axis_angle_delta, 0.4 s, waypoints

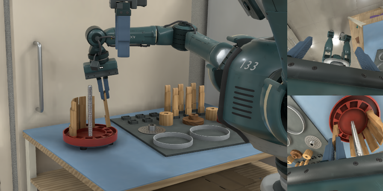R 424 -514 176, -15 -12 -98, 99 6 -16, 6. L 398 125 415, 0 0 -100, 0 -100 0, 110. Base. Camera 439 963 508, -10 -97 -22, -100 10 2

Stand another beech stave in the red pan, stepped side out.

right position: 3.5 4.5 0.3; rotation: -0.01 0.00 1.00 38.1; gripper: 0.0
left position: 0.0 0.0 0.0
base: 0.0 0.0 0.0
